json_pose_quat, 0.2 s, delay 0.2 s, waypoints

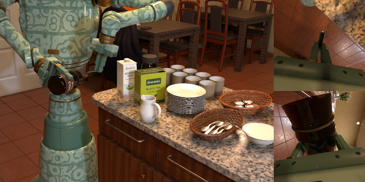R 585 182 1086, 54 77 -33, 4 36 93, 72. L 345 260 1081, 9 -26 -96, 38 90 -21, 9. Camera 1774 534 1533, -93 -7 -36, -8 100 2
{"right": {"position": [0.585, 0.182, 1.086], "rotation": [0.221, 0.176, 0.796, 0.536], "gripper": 0.072}, "left": {"position": [0.345, 0.260, 1.081], "rotation": [0.067, 0.187, 0.972, -0.122], "gripper": 0.009}}

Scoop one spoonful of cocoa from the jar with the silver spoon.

{"right": {"position": [0.585, 0.181, 1.086], "rotation": [0.219, 0.177, 0.796, 0.536], "gripper": 0.063}, "left": {"position": [0.334, 0.265, 1.084], "rotation": [0.052, 0.186, 0.974, -0.121], "gripper": 0.000}}
